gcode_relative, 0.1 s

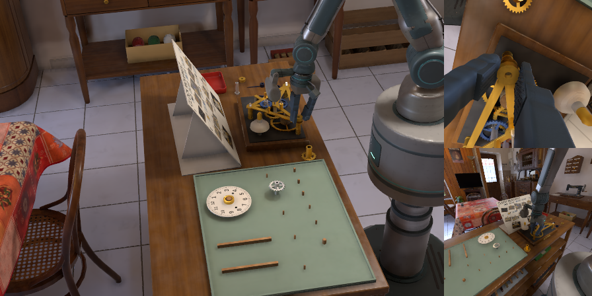R 422 -23 99, 10 3 -99, 95 28 10, 23. Base. Camera 554 1607 1242, 5 -79 -61, -100 -3 -5

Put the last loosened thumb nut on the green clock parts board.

G91 G1 X-2.2 Y1.1 Z0.0 A0.0 B0.0 C11.5 S0.0
